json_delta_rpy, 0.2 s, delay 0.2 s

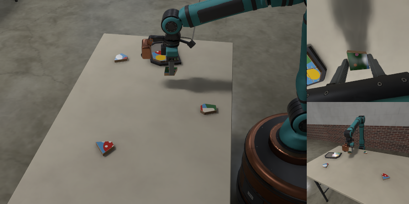R 656 165 860, 0 1 -100, -36 93 1, 49. Camera 210 1462 1777, 30 -72 -63, -93 -37 -1

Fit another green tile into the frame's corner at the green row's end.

{"arm": {"position": {"x": 21.8, "y": -53.3, "z": -0.3}, "rotation": {"roll": -0.1, "pitch": 0.1, "yaw": -13.4}, "grip": 0.35}}
